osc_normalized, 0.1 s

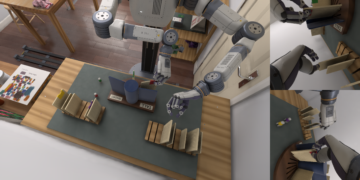R 533 134 1064, 31 -40 -86, 85 52 6, 0, tips 15 39 123, 24 54 125, 6 54 125, -10 43 56, -22 42 51. L 690 254 1073, 86 -11 -50, 7 99 -8, 16, tips 15 -31 124, 24 -62 126, 6 -63 125, -10 -40 66, -21 -39 60. Base. Camera 910 128 1678, -43 -13 -89, -27 96 -1

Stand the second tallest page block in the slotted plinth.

[-0.005, 0.010, -0.009, 0.000, 0.000, 0.000, 1.00, 0.000, 0.000, 0.000, 0.000, 0.000, 0.000, 0.000, 0.000, 0.000, 0.000, 0.000, 0.000, 0.000, 0.000, 0.000, 0.000, 0.000, 0.000, 0.000, 0.000, 0.000, 0.66, 0.000, 0.000, 0.000, 0.000, 0.000, 0.000, 0.000, 0.000, 0.000, 0.000, 0.000, 0.000, 0.000, 0.000, 0.000, 0.000, 0.000, 0.000]
